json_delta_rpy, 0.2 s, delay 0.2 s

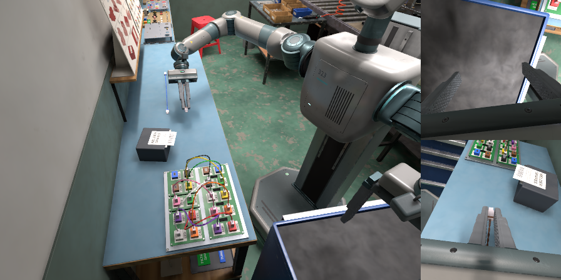R 502 -399 890, 27 74 -61, 95 -30 5, 13. L 452 398 1064, 0 0 -100, 0 -100 0, 128. Base. Camera 805 403 1509, -33 -63 -70, -88 47 -1

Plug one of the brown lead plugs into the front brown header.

{"right": {"position": {"x": 8.5, "y": 17.4, "z": 32.3}, "rotation": {"roll": -3.9, "pitch": -2.5, "yaw": 2.9}, "grip": 0.00}}
